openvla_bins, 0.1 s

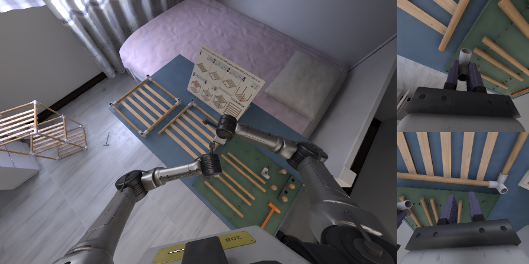R 115 37 707, 0 36 93, 43 -84 33, 25. L 48 187 658, 0 36 93, 94 31 -12, 20. Base. Camera 784, 0 -36 -93

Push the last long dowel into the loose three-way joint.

147 140 126 128 130 135 66 128 128 128 128 128 128 0 128 128 128
